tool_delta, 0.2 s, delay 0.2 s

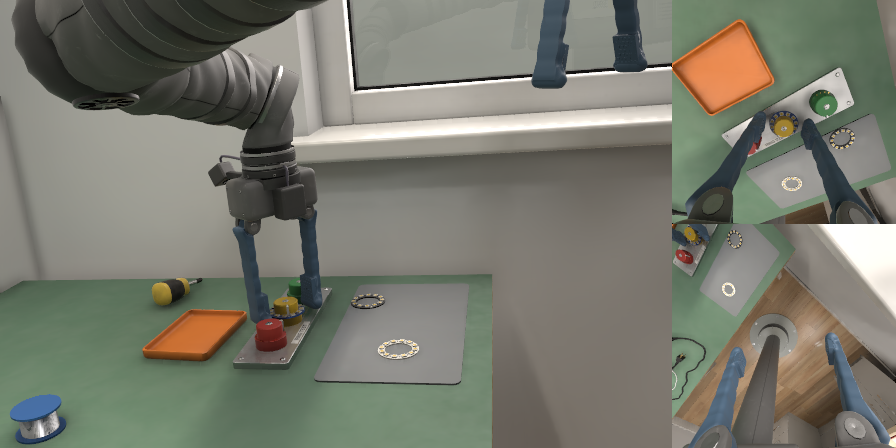R 250 59 701, 0 100 0, 79 0 61, 124. L -90 313 783, 0 100 0, 79 0 61, 57. Camera 344, -3 27 96, 100 9 0

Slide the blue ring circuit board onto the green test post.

R500500500 L500500500500501500496
